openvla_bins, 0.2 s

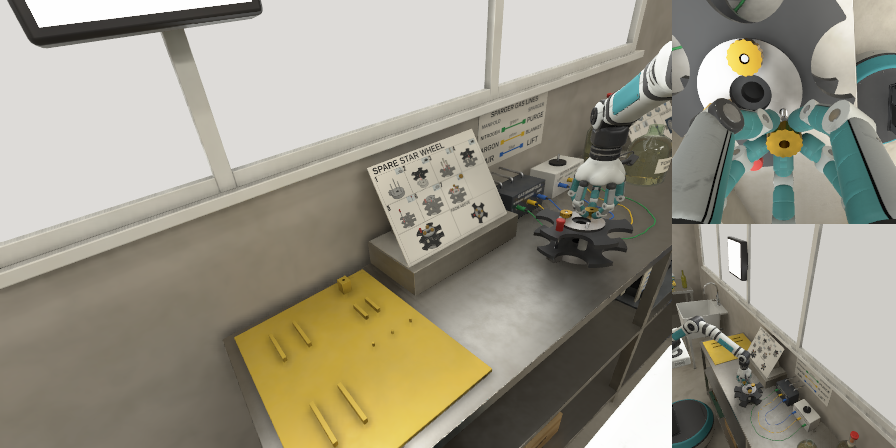R 685 -36 885, 16 87 47, -60 47 -65, 23, tips 0 -19 146, 19 -6 146, 12 16 146, -12 15 146, -18 -6 145. Base. Camera 1489, -16 -86 -48

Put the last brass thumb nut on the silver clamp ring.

128 128 128 128 128 128 13 128 128 128 128 128 128 128 128 128 128 128 128 128 128 128 128 128 128
